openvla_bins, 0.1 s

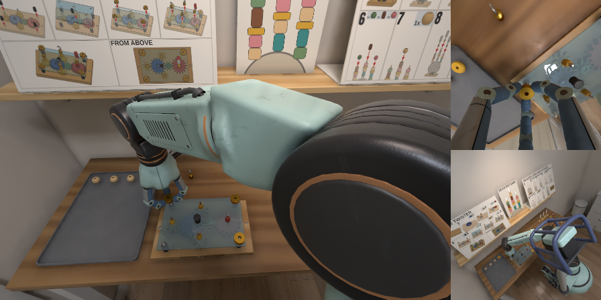R -153 126 520, 0 74 68, 39 62 -68, 21, tips 0 -17 146, 16 9 146, -17 10 146. Base. Head -3 42. Camera 518, 0 -74 -67

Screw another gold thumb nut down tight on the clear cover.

128 128 128 128 128 128 11 128 128 128 128 128 128 128 128 128 128 128 128 128 128
